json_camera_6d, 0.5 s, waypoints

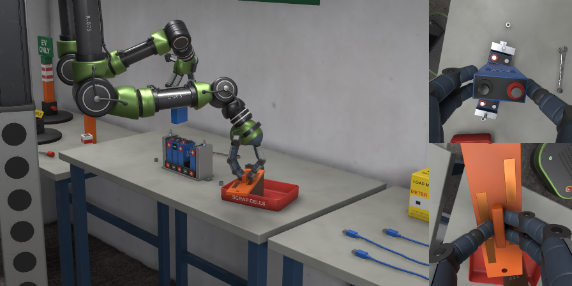R 87 85 1779, 0 96 27, -95 -8 29, 6, tips 0 -13 145, 12 10 146, -12 10 146. L -119 -160 2182, -20 89 42, 61 -22 76, 50, tips 0 33 145, 12 -34 147, -12 -34 146. Base. Camera 708, 0 -96 -27
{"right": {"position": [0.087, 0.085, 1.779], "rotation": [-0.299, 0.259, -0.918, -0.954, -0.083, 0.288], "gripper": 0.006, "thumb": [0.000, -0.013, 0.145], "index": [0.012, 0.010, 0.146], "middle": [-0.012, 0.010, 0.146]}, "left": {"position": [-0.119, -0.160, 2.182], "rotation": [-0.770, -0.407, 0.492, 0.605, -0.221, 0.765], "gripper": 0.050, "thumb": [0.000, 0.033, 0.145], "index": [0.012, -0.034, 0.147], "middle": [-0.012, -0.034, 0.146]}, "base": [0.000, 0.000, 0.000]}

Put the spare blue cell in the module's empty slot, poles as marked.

{"right": {"position": [0.087, 0.084, 1.779], "rotation": [-0.299, 0.260, -0.918, -0.954, -0.083, 0.288], "gripper": 0.000, "thumb": [0.000, 0.000, 0.140], "index": [0.012, -0.002, 0.141], "middle": [-0.012, -0.003, 0.140]}, "left": {"position": [-0.073, -0.111, 2.140], "rotation": [-0.658, -0.435, 0.615, 0.735, -0.190, 0.651], "gripper": 0.035, "thumb": [0.000, 0.012, 0.139], "index": [0.012, -0.016, 0.143], "middle": [-0.012, -0.015, 0.142]}, "base": [0.000, 0.000, 0.000]}
